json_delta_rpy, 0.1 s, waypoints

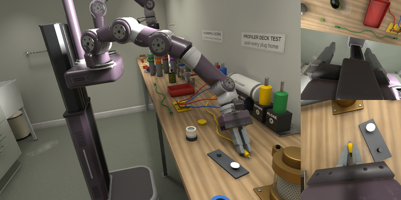R 509 -600 869, 2 -62 -79, -100 -3 0, 14. L 362 200 1169, 0 0 -100, 0 -100 0, 94. Base. Camera 187 -1103 1293, 7 93 -36, 98 -13 -13

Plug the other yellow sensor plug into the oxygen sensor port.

{"right": {"position": {"x": -0.2, "y": -0.4, "z": 13.4}, "rotation": {"roll": 0.3, "pitch": 0.2, "yaw": 0.5}, "grip": 0.00}, "left": {"position": {"x": -0.1, "y": 0.0, "z": 0.0}, "rotation": {"roll": -0.1, "pitch": -0.1, "yaw": 0.0}}, "base": {"forward": -0.1, "left": 0.0, "turn_left": 0.0}}
